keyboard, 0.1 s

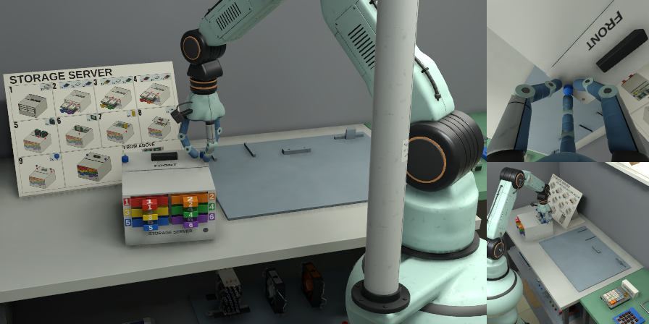R -77 622 1366, 0 100 -1, -42 0 91, 22, tips 0 -19 147, 16 9 146, -17 10 147. Base. Camera 763, 1 43 90, 100 -2 0

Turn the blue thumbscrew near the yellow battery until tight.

> q13
